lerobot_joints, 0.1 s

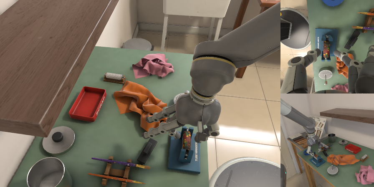R joints -23 7 6 125 -15 53 -6, 430 202 101, 5 2 -100, 93 37 5, 41, tips 0 -33 176, 30 125 157, 0 31 178, -30 121 160. Torso joints 624. Camera 357 585 677, 36 -58 -73, -86 -51 -2
{"j1.pos": -23.4, "j2.pos": 7.1, "j3.pos": 5.7, "j4.pos": 124.5, "j5.pos": -15.5, "j6.pos": 53.1, "j7.pos": -5.5, "grip.pos": 27, "thumb_x.pos": 0.0, "thumb_y.pos": -33.0, "thumb_z.pos": 176.2, "index_x.pos": 30.3, "index_y.pos": 124.8, "index_z.pos": 156.8, "middle_x.pos": 0.0, "middle_y.pos": 31.4, "middle_z.pos": 178.0, "ring_x.pos": -30.3, "ring_y.pos": 121.1, "ring_z.pos": 160.2, "t1.pos": 623.6}

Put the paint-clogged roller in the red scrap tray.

{"j1.pos": -23.5, "j2.pos": 9.1, "j3.pos": 5.8, "j4.pos": 125.6, "j5.pos": -14.8, "j6.pos": 49.4, "j7.pos": -4.1, "grip.pos": 27, "thumb_x.pos": 0.0, "thumb_y.pos": -32.9, "thumb_z.pos": 176.2, "index_x.pos": 30.3, "index_y.pos": 124.7, "index_z.pos": 157.5, "middle_x.pos": 0.0, "middle_y.pos": 31.5, "middle_z.pos": 178.0, "ring_x.pos": -30.3, "ring_y.pos": 125.4, "ring_z.pos": 155.9, "t1.pos": 623.6}
